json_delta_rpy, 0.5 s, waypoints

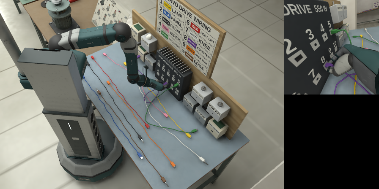R 166 -575 866, 64 -52 -57, -67 -74 -6, 2, tips 13 34 123, 16 59 125, 7 45 63. Base. Camera -887 -524 2158, 59 6 -80, 10 -100 0

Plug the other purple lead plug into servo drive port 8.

{"arm": {"position": {"x": 2.8, "y": -3.1, "z": 0.2}, "rotation": {"roll": -0.6, "pitch": 0.1, "yaw": -0.2}, "grip": 0.00, "thumb": {"thumb_x": 0.8, "thumb_y": 7.0, "thumb_z": -2.1}, "index": {"index_x": 1.0, "index_y": -7.9, "index_z": -2.5}, "middle": {"middle_x": 0.0, "middle_y": 0.0, "middle_z": -0.1}}, "base": {"forward": 0.2, "left": 0.0, "turn_left": 0.0}}
